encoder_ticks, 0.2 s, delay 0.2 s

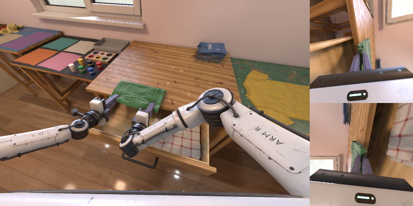R joints 72 -11 -124 85 15 -107 40, 515 21 828, 92 -26 -30, -29 8 -95, 8. L joints 45 61 -86 109 -38 -37 19, 573 227 829, 92 -25 -30, 29 -8 95, 10. Torso joints 341. Base. Camera 146 1 1304, 64 1 -77, 1 -100 0
2870,1918,640,3016,2224,836,2507,8,2556,2739,1073,3284,1618,1624,2259,10,341,0,0,2048

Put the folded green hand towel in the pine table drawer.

2874,1924,651,3030,2234,838,2502,5,2570,2748,1064,3297,1658,1626,2231,6,340,0,0,2048
